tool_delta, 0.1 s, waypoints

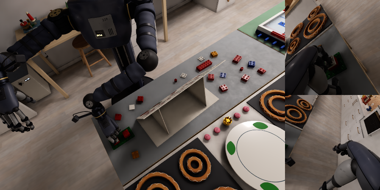R -503 459 267, 0 100 0, 29 0 -96, 96, tips 15 -12 123, 21 106 124, 4 106 125, -13 107 122, -28 104 102. L -293 769 273, 0 100 -2, -54 1 84, 27, tips 17 -17 107, 17 -76 104, 6 -43 74, -10 -41 65, -21 -39 59. Base. Camera 796, -15 83 54, 98 17 0

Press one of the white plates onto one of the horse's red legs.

R497504502500500500500 L498502515497499500501t500500500i500499505m500500499r500500500l500500500 B500500500
